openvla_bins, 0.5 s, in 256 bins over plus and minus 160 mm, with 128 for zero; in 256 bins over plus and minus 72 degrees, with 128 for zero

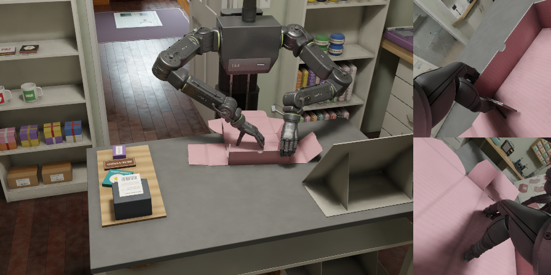R 181 27 1805, 1 86 51, 100 0 -2, 81, tips 12 -11 103, 18 89 104, 3 89 105, -10 91 103, -23 87 86. L 302 51 1682, -1 85 52, 25 -50 83, 41, tips 12 -11 105, 17 -67 106, 3 -62 105, -10 -62 102, -23 -63 92. Base. Camera 975, 1 -85 -52

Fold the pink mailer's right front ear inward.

128 128 128 128 128 128 255 129 129 128 128 128 128 128 128 128 128 128 128 128 128 128 119 129 127 128 120 122 38 129 106 125 128 141 126 128 127 127 128 127 128 128 127 128 128 128 128
